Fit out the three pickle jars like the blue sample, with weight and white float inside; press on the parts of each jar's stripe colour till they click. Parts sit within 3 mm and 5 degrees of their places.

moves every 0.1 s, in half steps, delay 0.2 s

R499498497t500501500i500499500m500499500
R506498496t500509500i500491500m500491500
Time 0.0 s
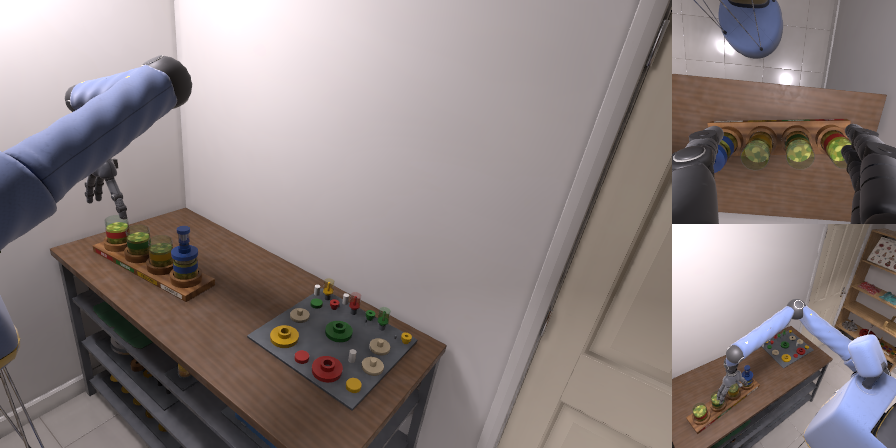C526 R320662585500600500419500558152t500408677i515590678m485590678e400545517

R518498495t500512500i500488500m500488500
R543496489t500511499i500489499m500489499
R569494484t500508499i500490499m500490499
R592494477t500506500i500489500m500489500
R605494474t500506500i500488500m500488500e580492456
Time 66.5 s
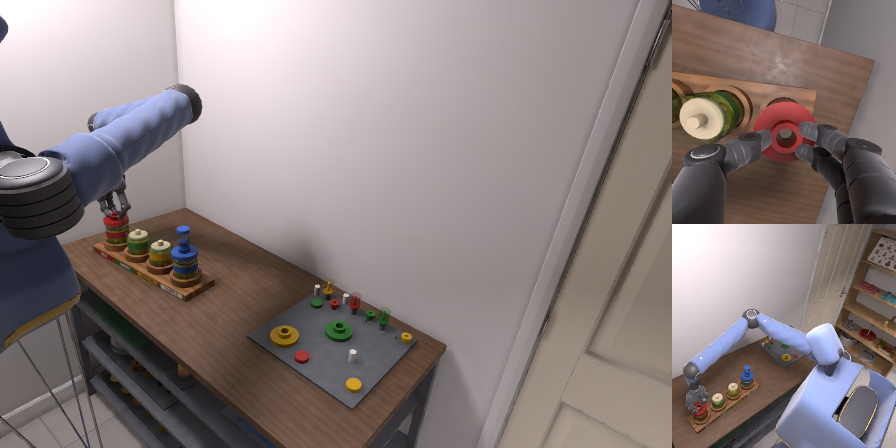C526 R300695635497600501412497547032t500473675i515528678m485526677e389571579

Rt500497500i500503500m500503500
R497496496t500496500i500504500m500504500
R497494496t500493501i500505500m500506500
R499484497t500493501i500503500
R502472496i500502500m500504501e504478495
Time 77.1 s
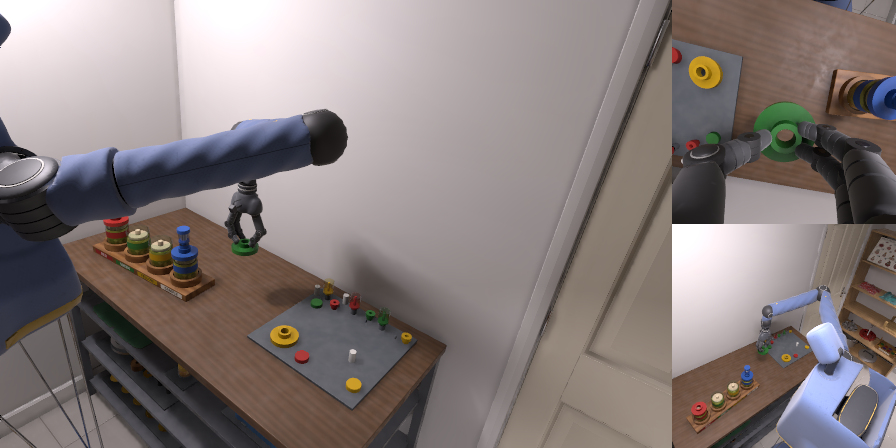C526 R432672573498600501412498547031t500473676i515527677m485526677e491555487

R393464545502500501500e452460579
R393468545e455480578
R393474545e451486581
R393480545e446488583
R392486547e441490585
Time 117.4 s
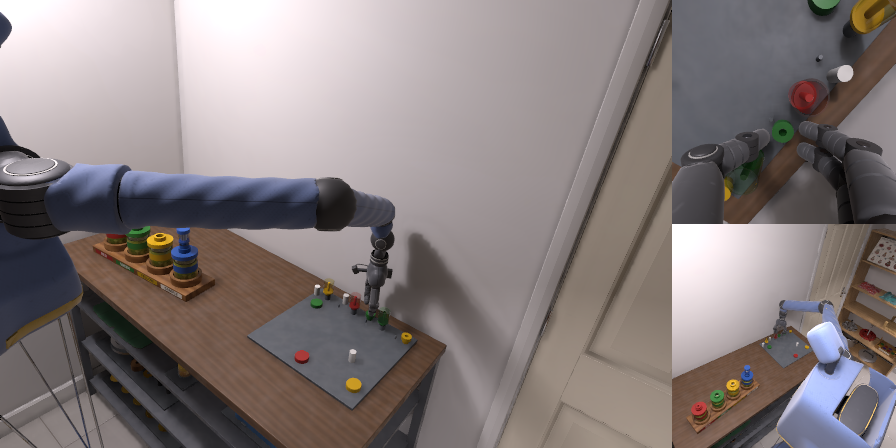C526 R551721555500600503505497600036t500470676i515529678m485529678e501590464

R497518496
R497522496
R496518498
R496510498500500500500
R496504498t500504500i500495500m500495500
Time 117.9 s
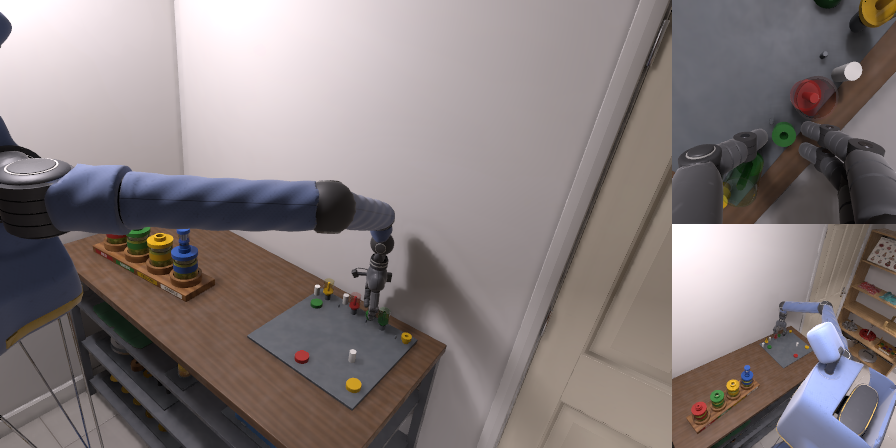C526 R552725555500600503505497600042t500467676i515531678m485531678e501593465

R498500499t500512500i500489500m500489500
R498500499t500503499i500497499m500497499
R497500501t500502500i500497500m500497500
Rt500501500i500499500m500499500
R496498498t500507499i500495499m500494499
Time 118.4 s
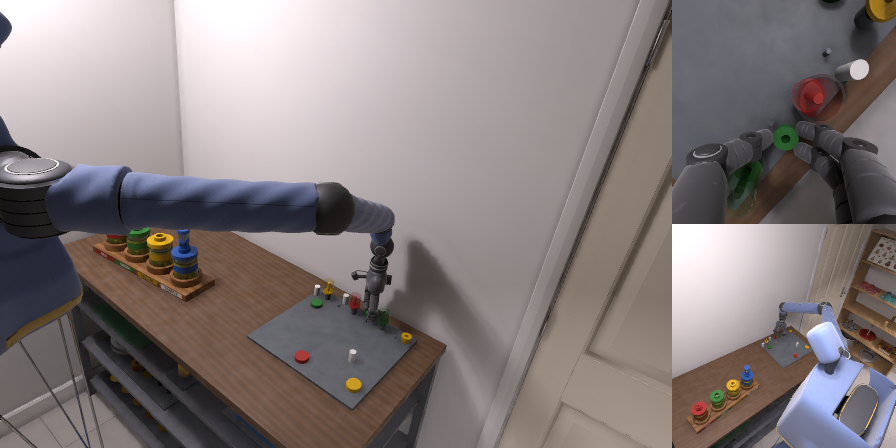C526 R552727555500600503505497600029t500473676i515525678m485525678e501594466

R496498498t500502500i500497500m500497500
Rt500501500
Rt500505498i500495498m500495498
Rt500511496i500492497m500491497
Rt500512496i500492497m500491497
R496494498i500492498m500491497
R496484498
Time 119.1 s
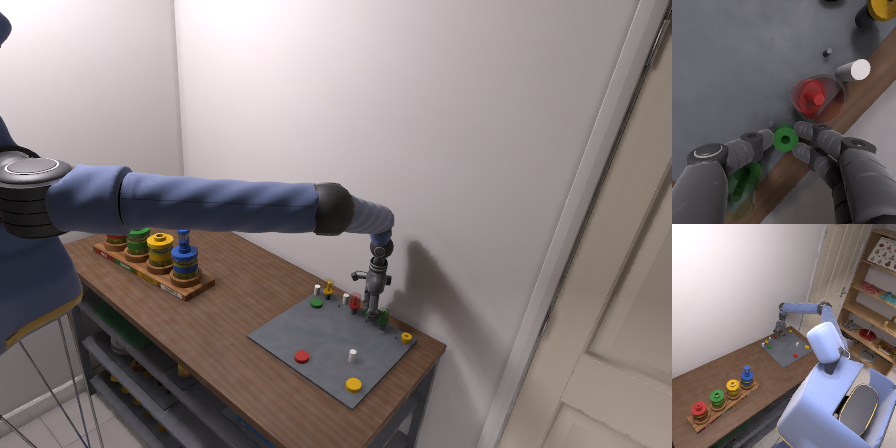C526 R552727555500600503505497600023t500476676i515522677m485522678e501594466

R496466498
R493438501500496500500
R488414503500494500500e501462494
R478404505500492500500e499456493
R464408510499492502500e499460493
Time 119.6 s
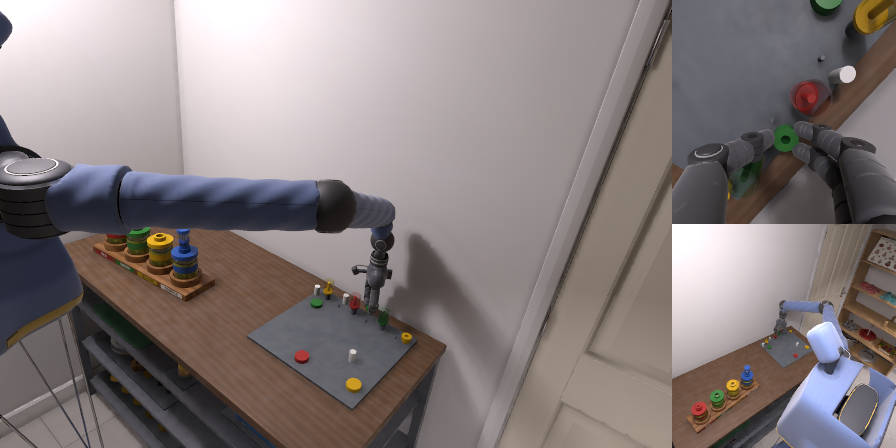C526 R551717555500600503503497600023t500477676i515522678m485522678e501588462

R440426516499490502500e499472497
R418442524497490501500e499478497
R400460526497488501500e498486504
R392464533499488502500e498486510
R387470534499486502500e498488510
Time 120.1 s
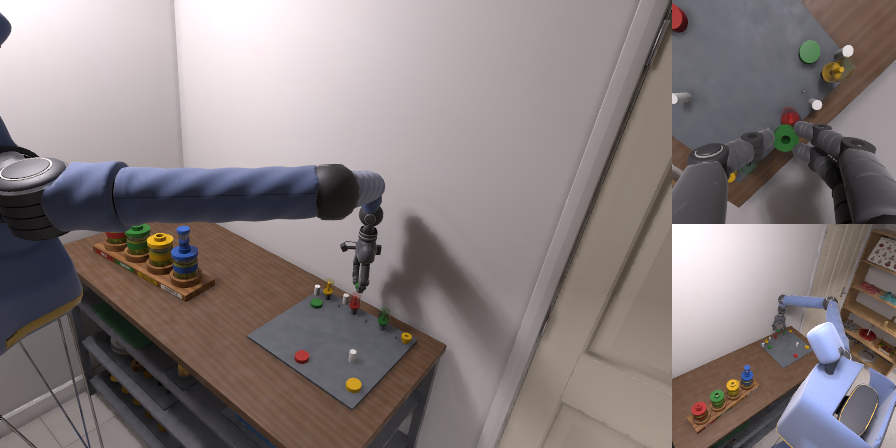C526 R532698561500600503493497600023t500477676i515522678m485522678e501580458

R386476531499486502500e498494514
R386478531500486500500e496490522
R388480532499486502500
R385480533499484502500
R385480533499482502500
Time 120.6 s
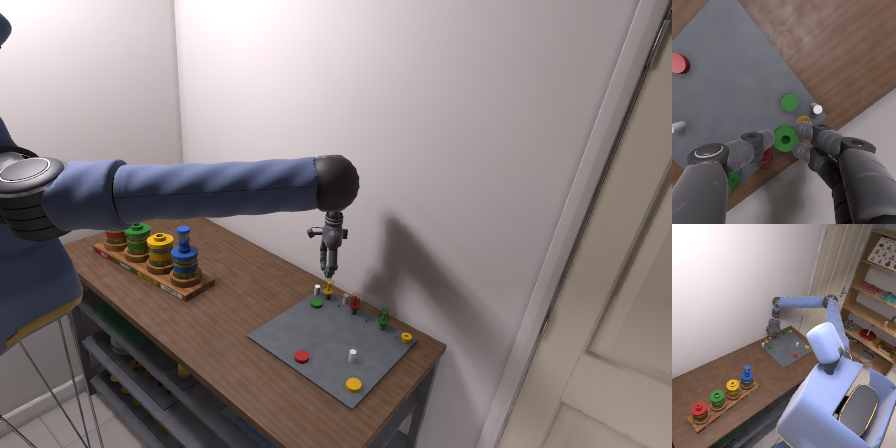C526 R503693569500600503480498598023t500477676i515522678m485522678e501576461

R386482531499484502500e493490539
R386482531501484503500e491488544
R386480531501482503500e489488548
R388480532499482502500e488488550
R388480532499482502500e485488557
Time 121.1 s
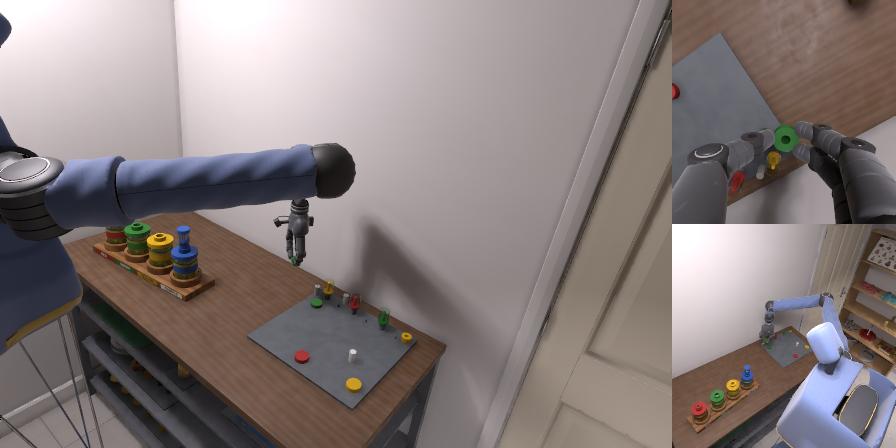C526 R474689577499600503465497594023t500477676i515522678m485522678e498572472

R387480534500482500500e483486560
R387480534500482500500e475464568
R386480531499482502500e469458572
R387480529499482502500e471474566
R389480530501482503500e472490564
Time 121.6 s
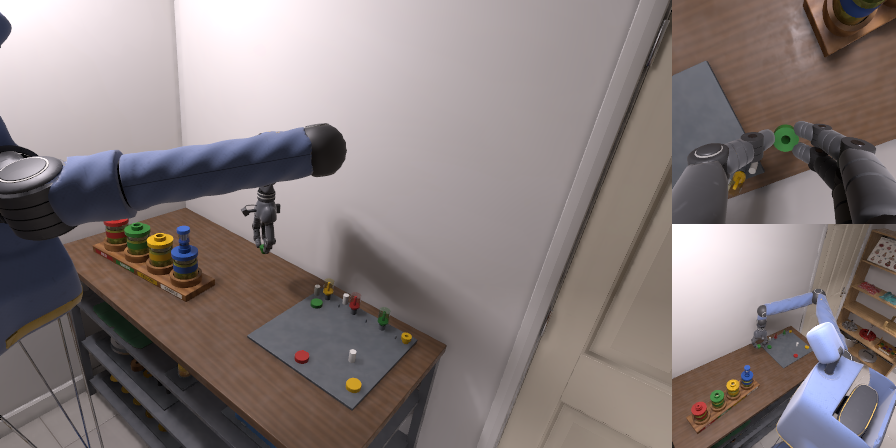C526 R448685584499600502452498588023t500477676i515522678m485522678e492564490

R389482530501482503500e468490569
R388482532500482500500e463488575
R386482531500482500500e457488577
R385480533500482500500e456490575
R385480533501482503500e453490573
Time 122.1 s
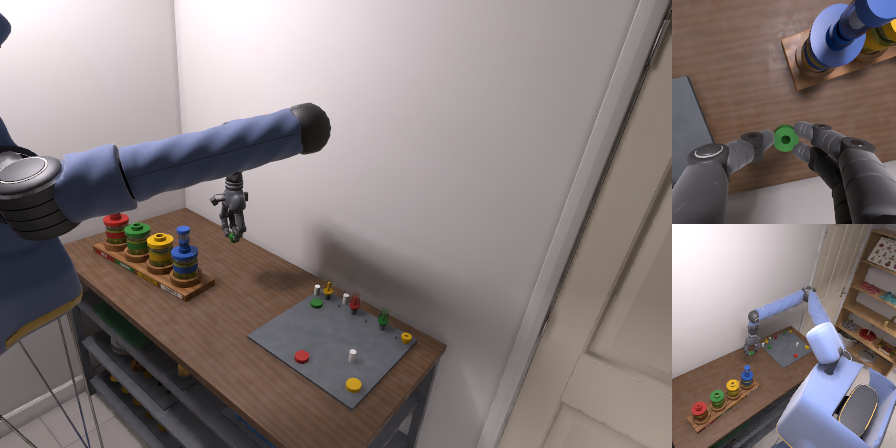C526 R416681593499600502437498578023t500477676i515522678m485522678e482560509

R386480531499482502500
R389482530500484500500
R386482531500484500500e444494573
R386482531502484501500e438490571
R388480532502484501500e435490569
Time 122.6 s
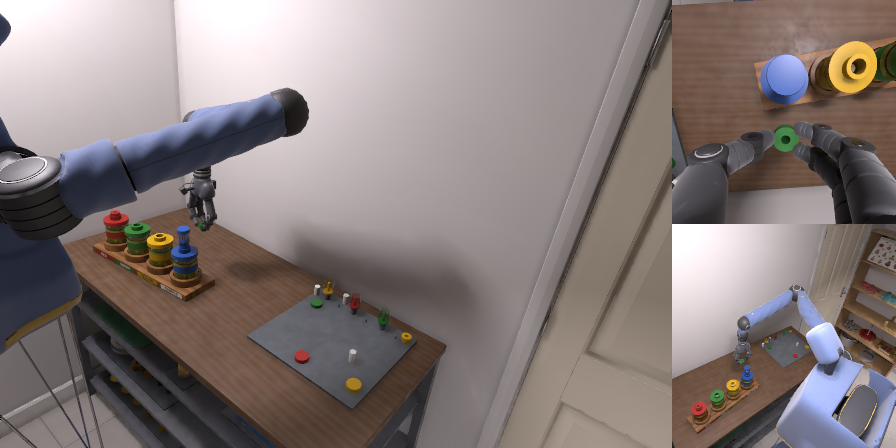C526 R387676601498600501426498567023t500477676i515522678m485522678e467556530

R389480530500486500500e434492566
R388480532499486502500e427494567
R386482531499486502500e424494564
R386484531502486501500e423496561
R386488531502488501500e419500560
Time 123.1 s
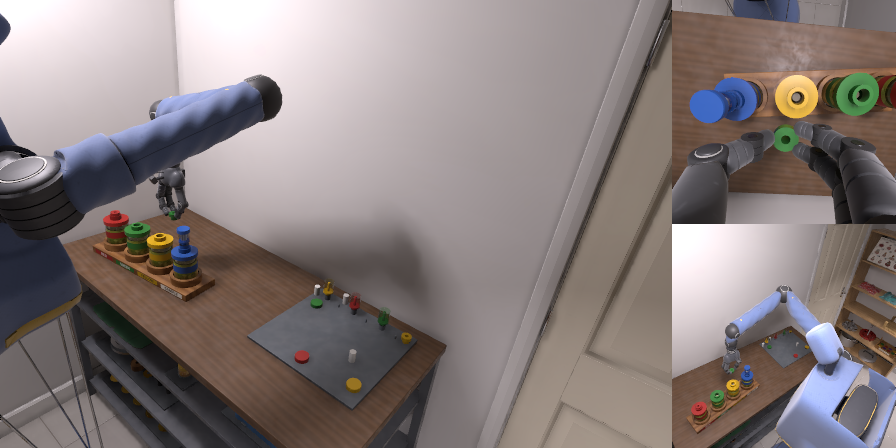C526 R359672609498600501418498557023t500477676i515522678m485522678e447553548

R388494532502490501500e418506559
R392514529500490500500e415520560
R400530526500490500500e419528555
R425548520502492501500e440538543
R455556512502494501500e467542529
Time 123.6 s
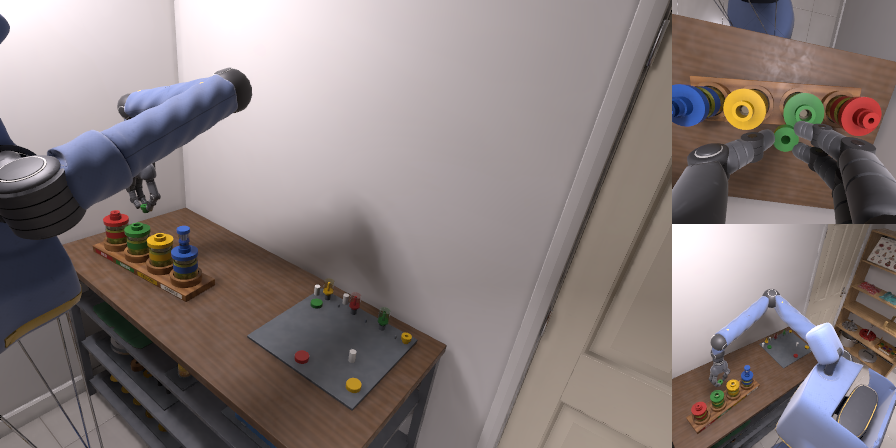C526 R331675617498600500413498549023t500477676i515522678m485522678e424555563

R481548502e488536516
R496530500
R497514496
R497506496
hold
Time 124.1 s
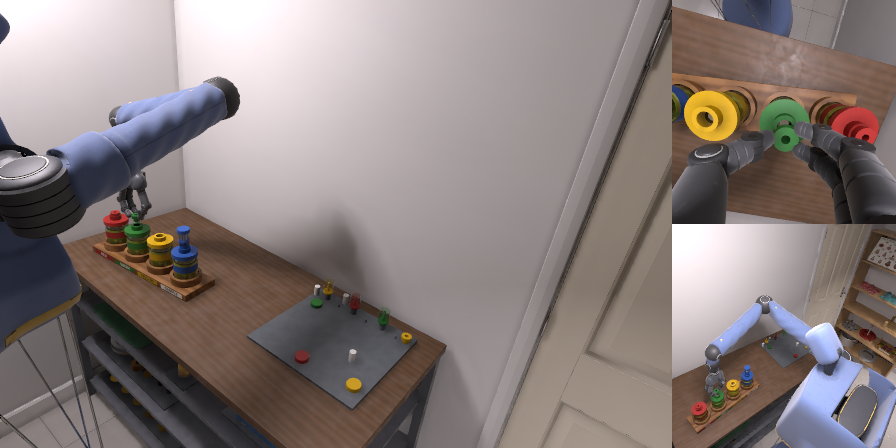C526 R328685618498600501412498547023t500477676i515522678m485522678e419562568

hold
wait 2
R498500499
hold
R498500499
hold
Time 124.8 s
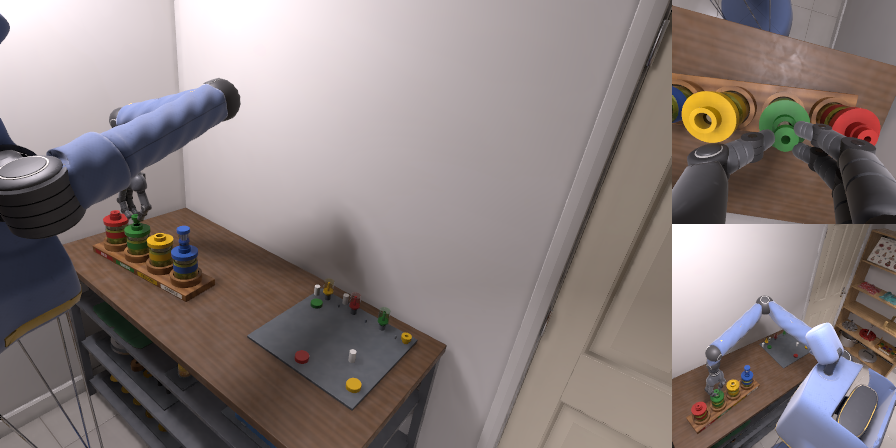C526 R328685618498600501412497547023t500477676i515522678m485522678e419562568

hold
R496504500
R494512499
R494520499
R496522498t500508497i500493498m500493498
R496516498t500503499i500498499m500498499
R496510498t500499500i500501500m500501500
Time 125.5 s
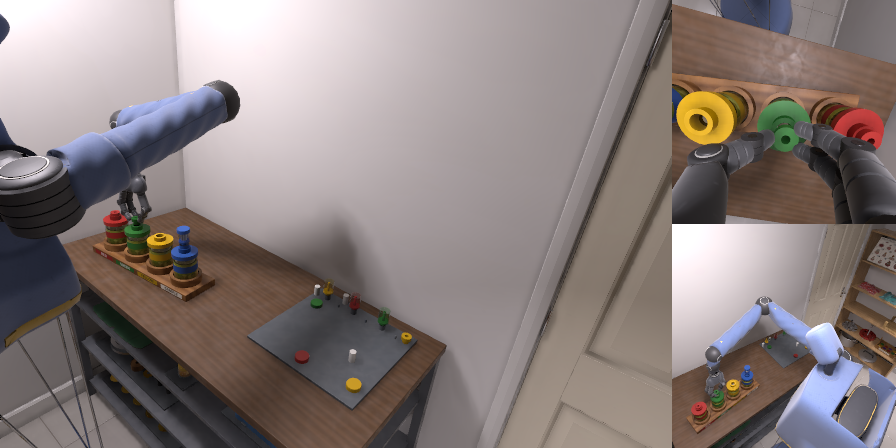C526 R328689618498600501412497547023t500476676i515522678m485522678e419565569

Rt500498500i500502500m500502500
R498502499t500497500i500503500m500503500
R498500499t500496500i500504500m500504500
Rt500497500i500504500
R496490498i500503500m500503500
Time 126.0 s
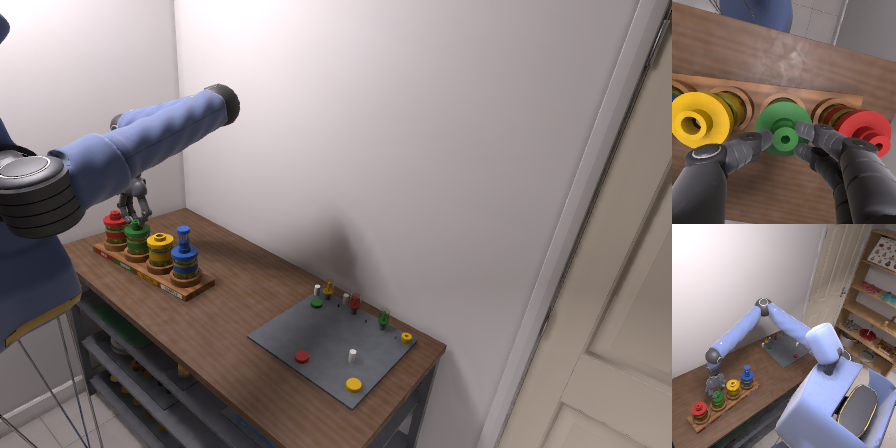C526 R328691618498600501412497547029t500473676i515525678m485525678e419566569

R498480499t500503500i500496500m500496500
R501474498t500511500i500489500m500488500
R504476497i500489500
Rt500511500i500490500m500490500
Rt500502499i500498499m500498499
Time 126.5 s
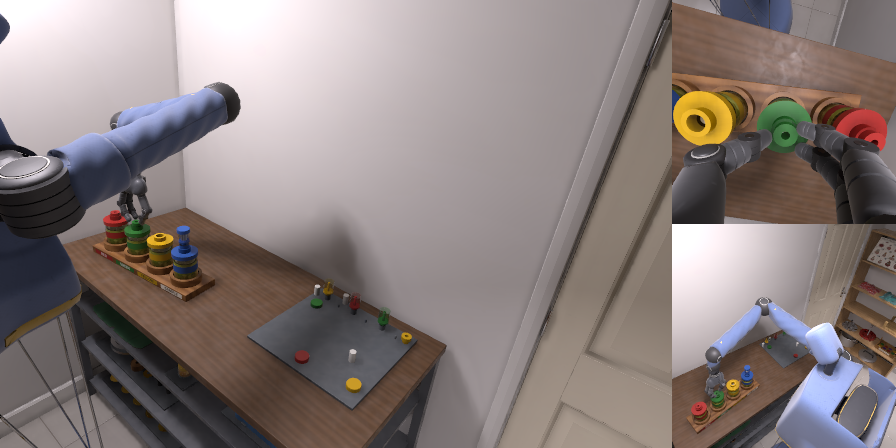C526 R328687618498600501412497547017t500479676i515519678m485519678e420564568

Rt500501500i500498500m500497500
R497502501t500501500i500498500m500498500
R496504498t500507498i500494498m500494498
R496508498t500499500i500499500m500499500e499506502
R496510498t500503499i500497499m500497499e499506502
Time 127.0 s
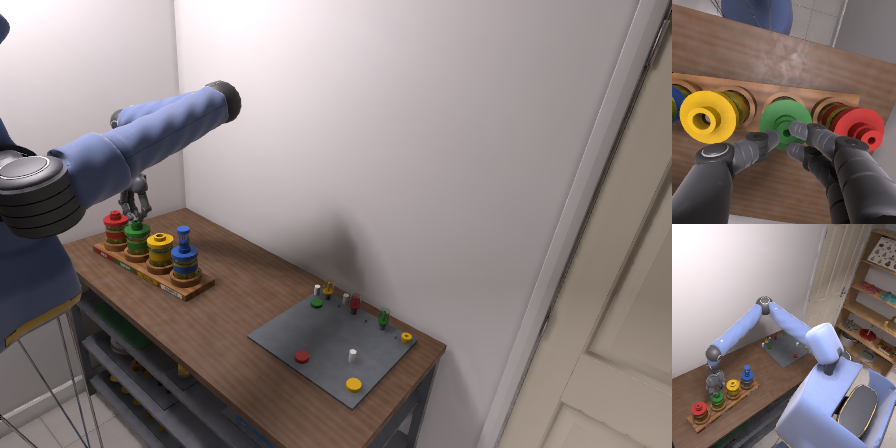C526 R328687618498600501412497547008t500484676i515514678m485514678e420564568

R498512499t500499501i500501501m500501501e499508502
R499516497t500501500i500500501m500499500
R499522497t500505498i500497499m500497499
R501528498t500510496i500494498m500494498
R502530496
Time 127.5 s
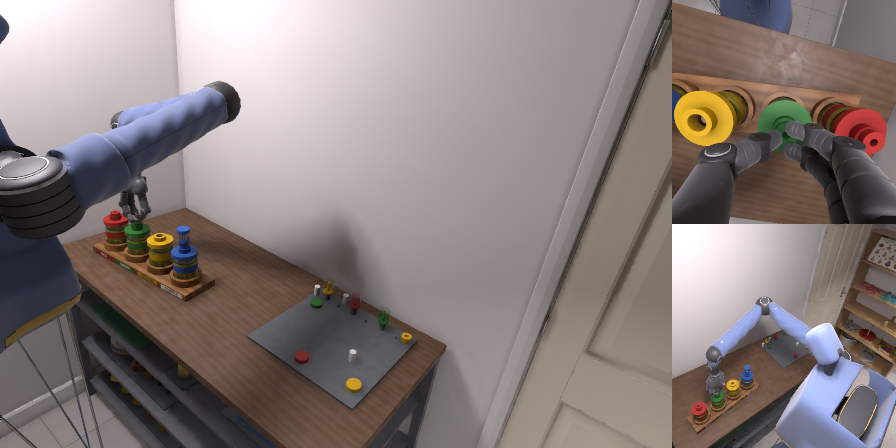C526 R328689618497600502412496547001t500486675i515510676m485509675e420564568

R502530496
hold
hold
R499502497t500506498i500498500m500497500
R502472496t500496500i500507502m500507502
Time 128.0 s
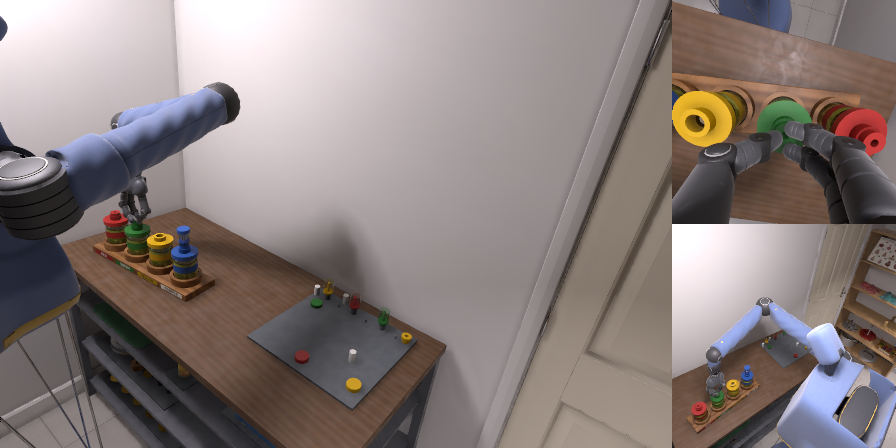C526 R328689618497600502412497547000t500487675i515510675m485509675e419565569

R517440492500502500500t500483502i500519503m500520503e523460480
R537420482500504500500t500478503i500522503m500523503e542448467
R566426471500506500500m500516501e566456453
R586446463500508500500e578470446
R602464461500508500500e586478439
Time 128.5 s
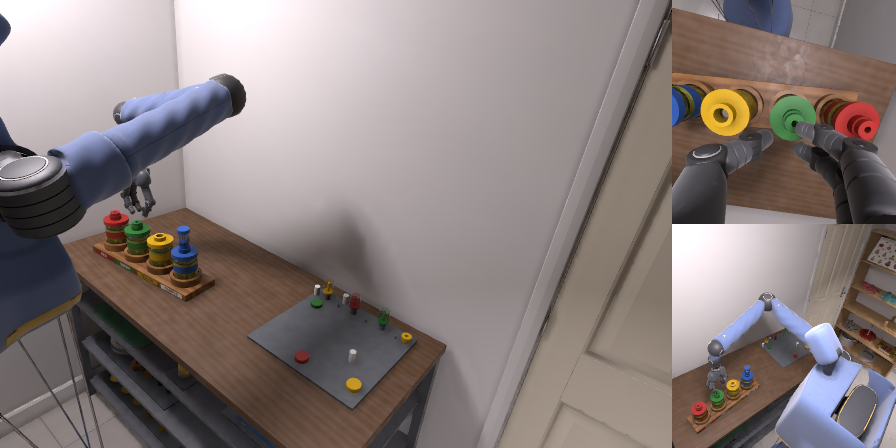C526 R336676615497600501413497549037t500469677i515529678m485529678e428556562

R605476463498508499500e588484435
R605484463498508499500e587492432
R604490460498508499500e583496431
R603494458498510499500e579500429
R605494459498510499500e577502425
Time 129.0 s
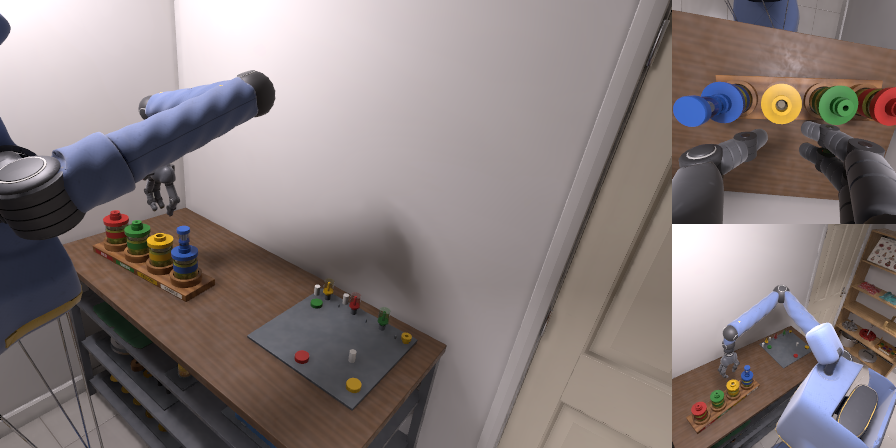C526 R364670606497600502417496556042t500467677i515531678m485532678e451551544

R607498459499510497500e576506423
R605502459499510497500e572508421
R604506460500510500500e569512418
R604506460500512500500e562514419
R604510460499512497500e560516418
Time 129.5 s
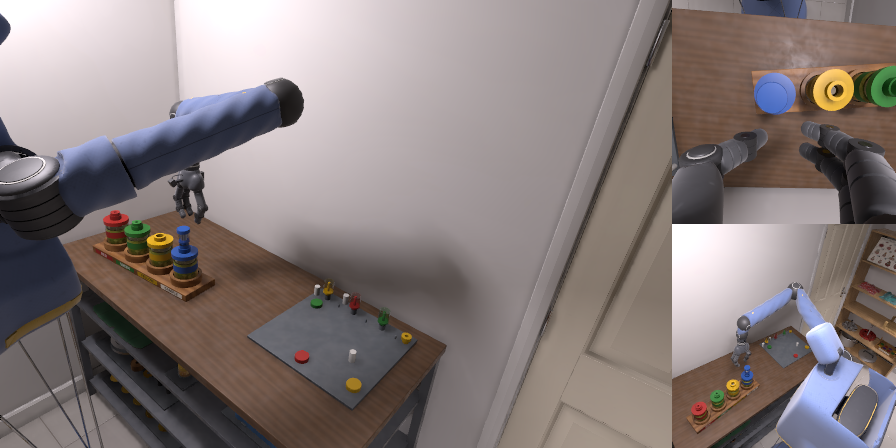C526 R392670595497600502422496563042t500467677i515531678m485532678e470552523

R604512460499512497500e556518418
R604514460498512499500e551518418
R604514460498512499500e550520415
R603516460501512498500e546524415
R604518460501512498500e541524417
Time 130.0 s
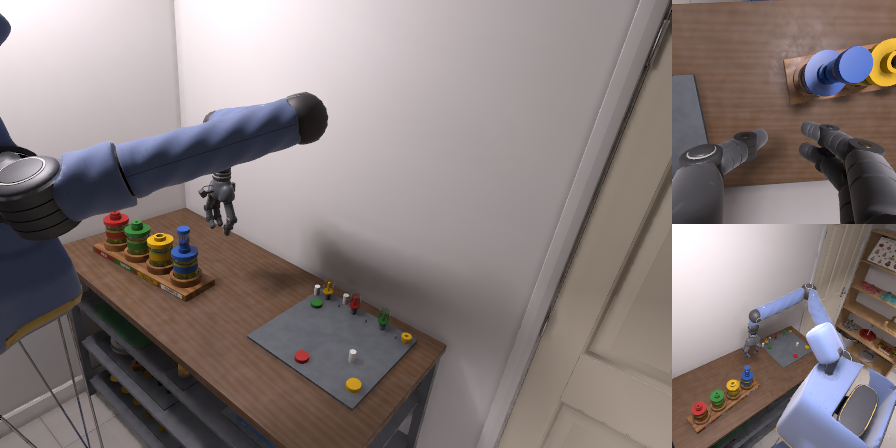C526 R421674585497600502430497571042t500467677i515531678m485532678e485556501

R604516460499512497500e534520421
R604516460499512497500e532522422
R603516460499512497500e530524421
R604516460500514500500e526526424
R604516460500514500500e522526429
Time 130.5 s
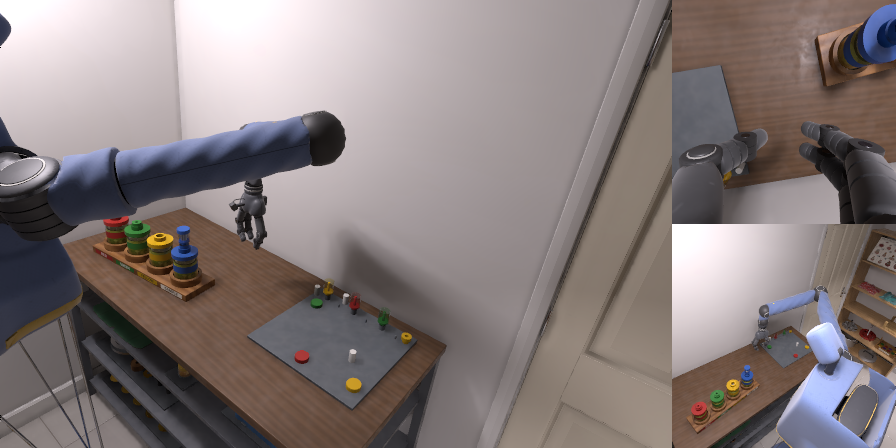C526 R449679575498600502438497578042t500467677i515531678m485532678e494561480

R604516460501512498500e519522431
R603516460499512497500e515522439
R603514460499512497500e513518440
R604514460499514497500e512520442
R604516460501514498500e509520447
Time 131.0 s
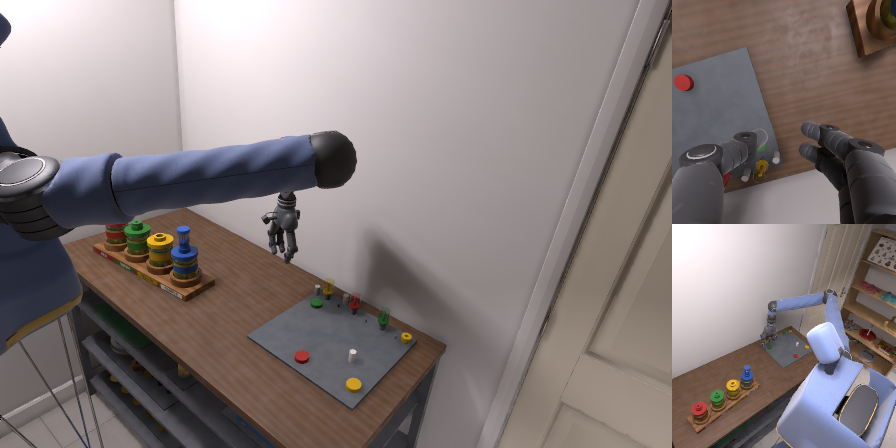C526 R477684565498600502447497585042t500467677i515531678m485532678e499566462

R604516460501512498500
R605516459499512497500
R603516460499512497500
R603516460499512497500e504516473
R603516460499510497500e502510481
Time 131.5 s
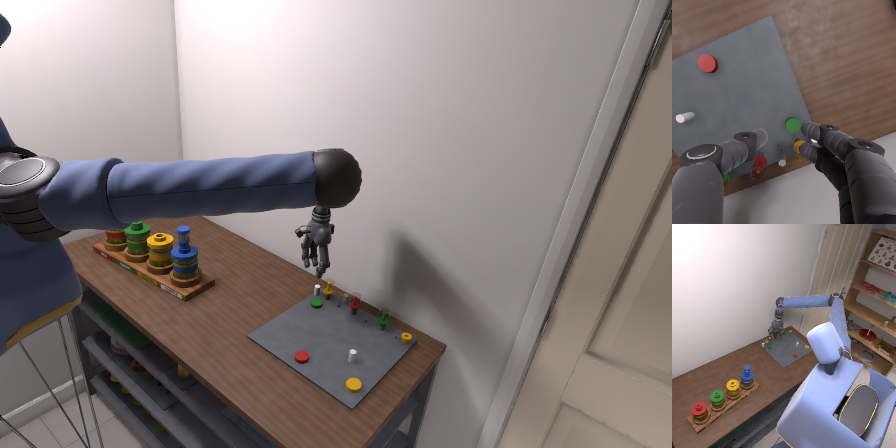C526 R505689555498600502458497591042t500467677i515531678m485532678e501572449

R604514460501510498500e502512481
R604514460501510498500e502516490
R604514460499510497500e502514496
R603516460499510497500e502516505
R603516460499510497500e502518510
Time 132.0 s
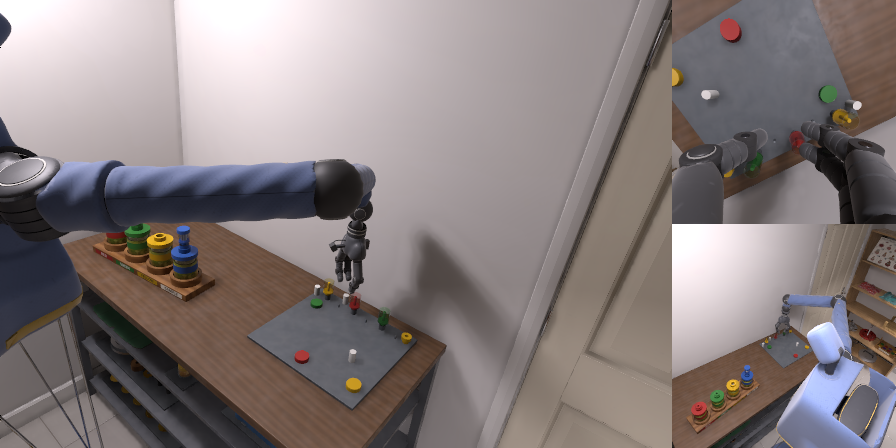C526 R536694544498600502467497594042t500467677i515531678m485532678e502574445

R603516460499510497500e501516516
R604516462501510498500e502518529
R602524461501508498500
R599532462500506496500e503544537
R591548465500506496500
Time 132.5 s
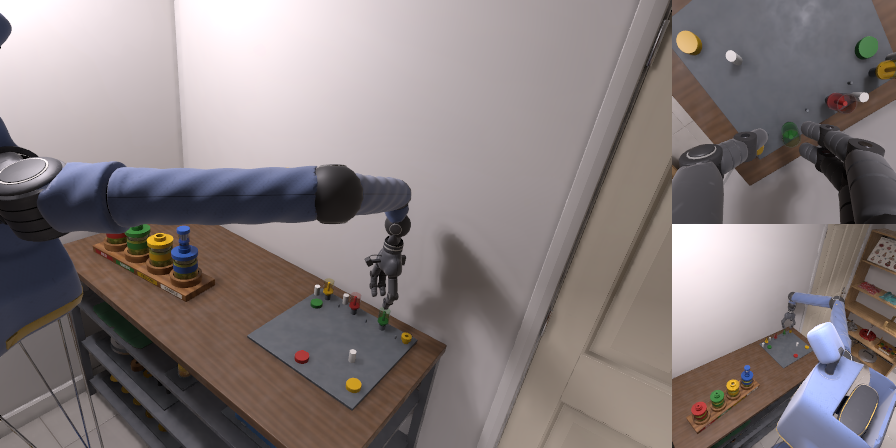C526 R562700535498600502474497597042t500467677i515531678m485532678e502578448

R579562468499508497500
R554568479
R529566489
R509550495502502496500e499550526
R498530499e498540514
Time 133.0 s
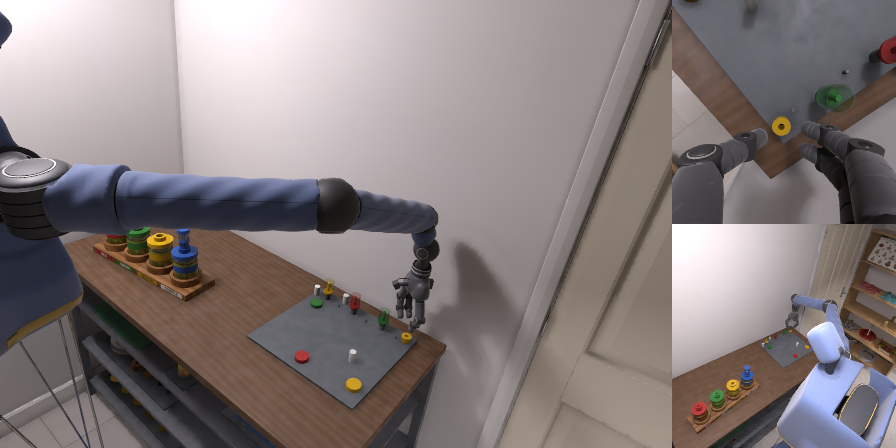C526 R580716529498600502479498598042t500467677i515531678m485532678e502590459

R495512497e499528513
R493504501e499520517
R496498500e498514519
Re498512519
hold
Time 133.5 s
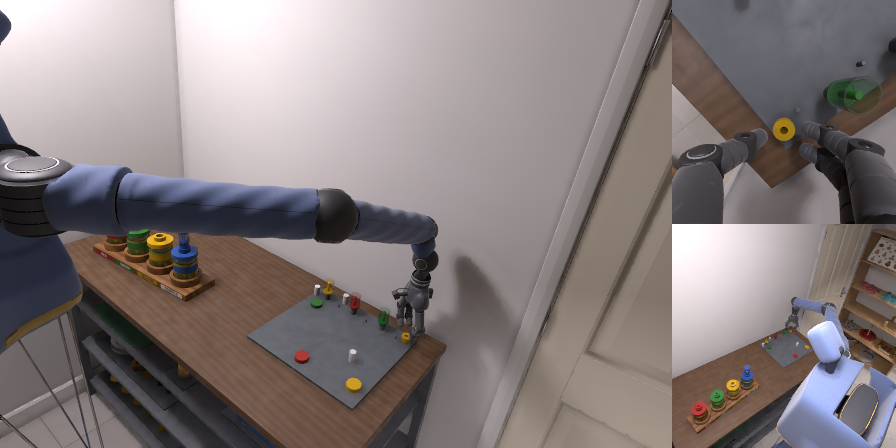C526 R580721529499600503479497598042t500467677i515531678m485532678e502594458

hold
R496496498
hold
hold
R494496499
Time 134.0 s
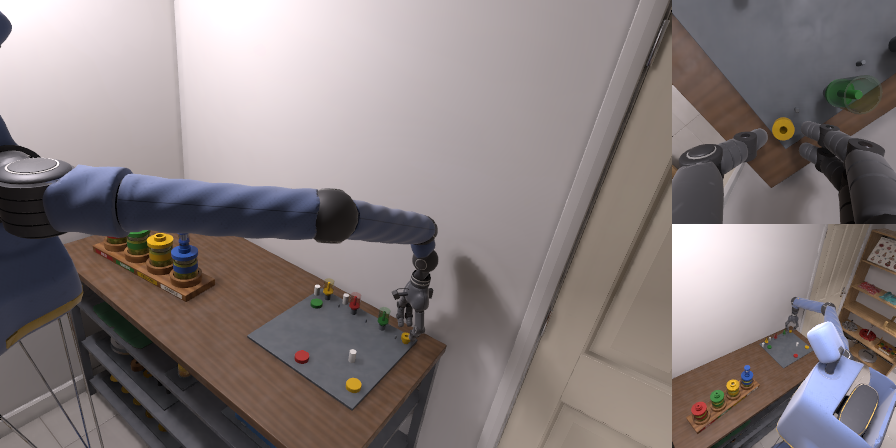C526 R580721529499600503479497598042t500467677i515531678m485532678e502594458

hold
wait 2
R495506496
R494516495
R494520495
R496516498
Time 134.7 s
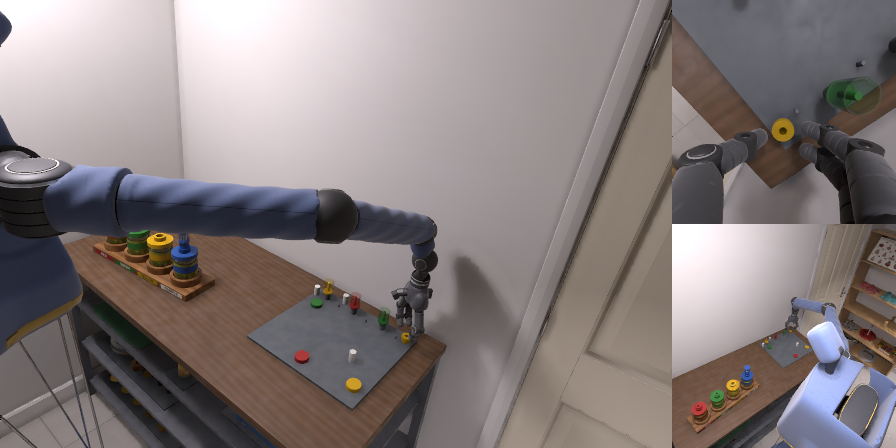C526 R580723528499600502479497598042t500467677i515531678m485532678e502595458

R496510498
Rt500505499i500495499m500496500
R496500498t500512499i500489499m500488500
R496500498t500504499i500497499m500498500
Rt500502500i500498500m500498500
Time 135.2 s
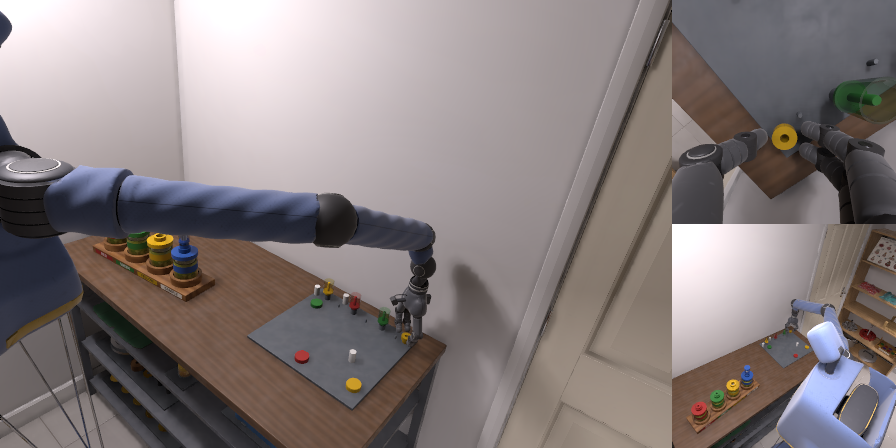C526 R580726528499600503479497598037t500469677i515529678m485530678e502597459

R496498498i500496500m500495500
R496498498t500499500i500496500m500495500
R496498498t500499500i500496500m500495500
Rt500504499i500499500m500498499
Rt500510498i500497499m500496498
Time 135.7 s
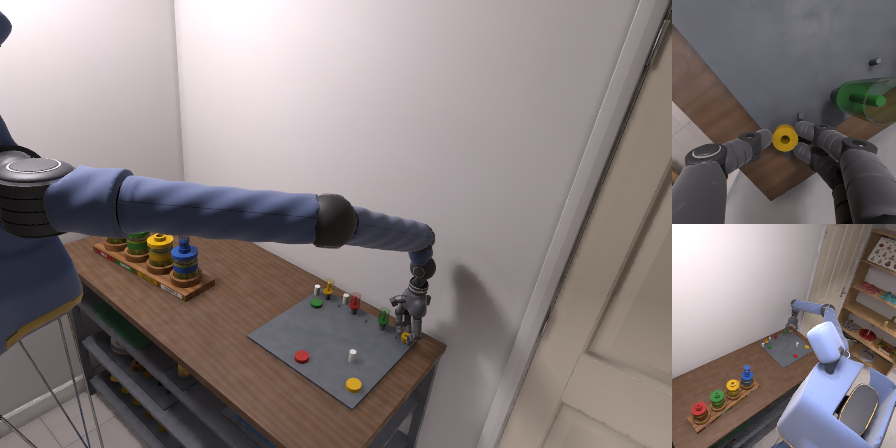C526 R580727528499600503479497598027t500473676i515522678m485522678e502598459

Rt500514496i500493498m500493497
Rt500512496i500492497m500492497
Rt500511496i500490497m500489497
hold
R497494501
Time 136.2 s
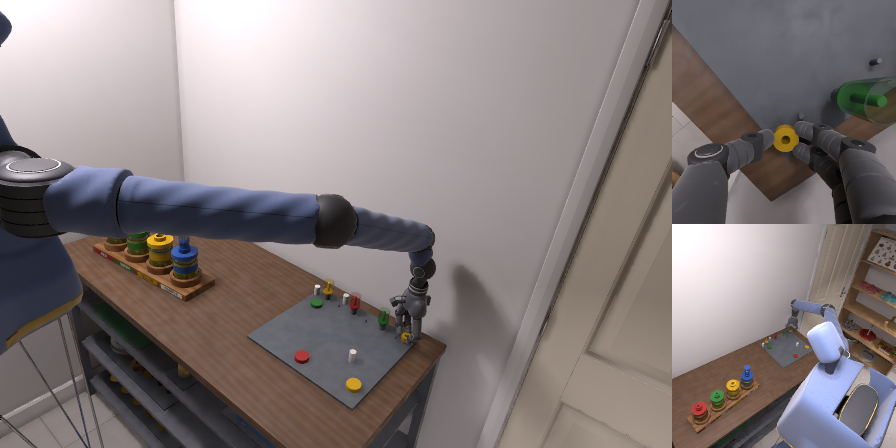C526 R580727528499600503479497598023t500476676i515522678m485522678e502598459

Ri500491497m500490497
hold
hold
R495482497
R494464499
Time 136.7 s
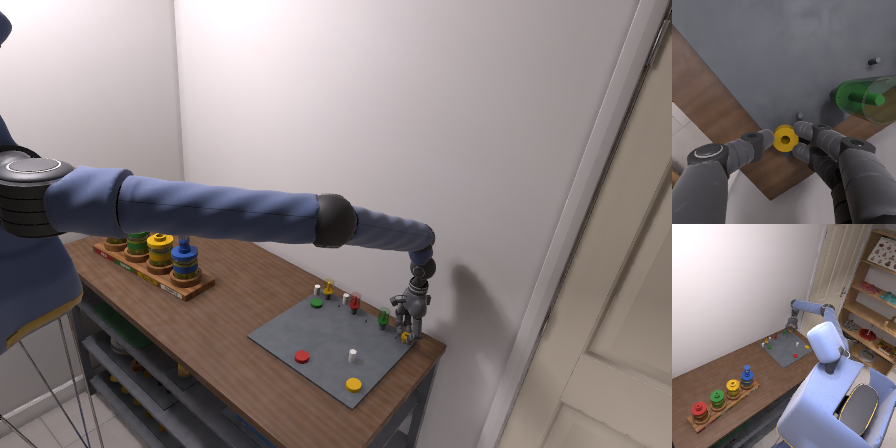C526 R580727528499600503479497598023t500476676i515522678m485522678e502598459

R488436501500498500500
R475414506500494500500
R457400513500492500500
R438404520499492502500
R420416525499492502500e499460479
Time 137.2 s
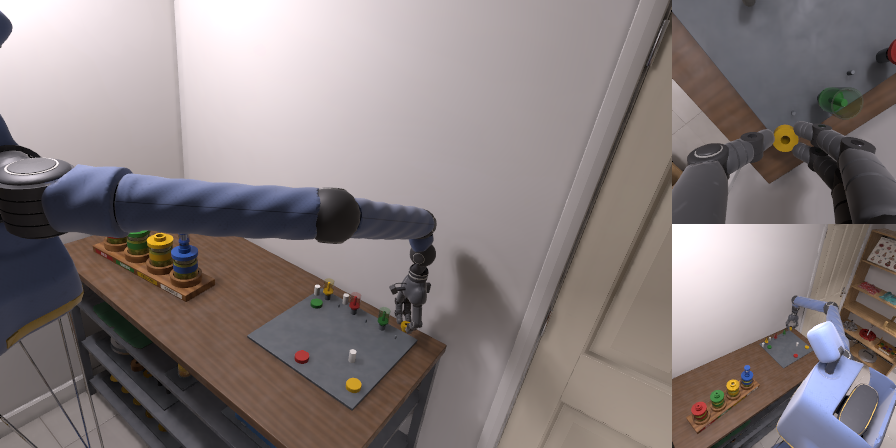C526 R574708530500600503475497597023t500476676i515522678m485522678e503589451

R409428530499492502500
R400440531499490502500
R394450533499490502500
R389460534499490502500
R388466536499490502500e500490504
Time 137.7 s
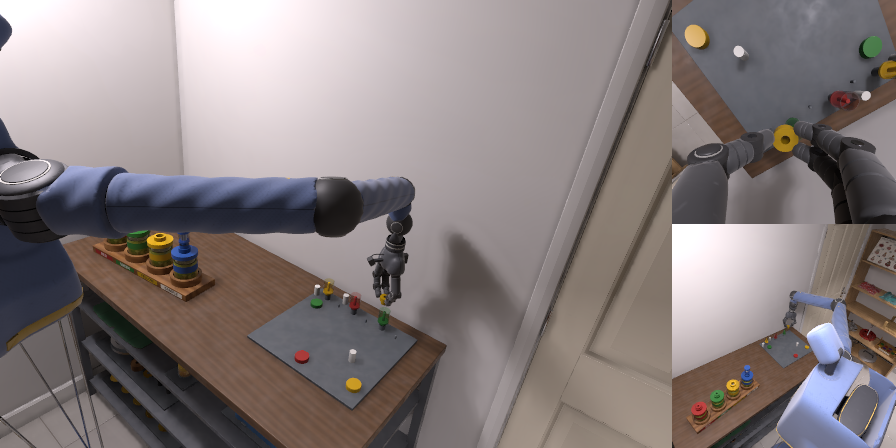C526 R553693537500600503468497595023t500476676i515522678m485522678e502581441

R387472538498488504500e499486511
R385476539498488504500e500488515
R384480536499488502500e498480519
R386478537501488503500e497472525
R386478537501486503500e497476530
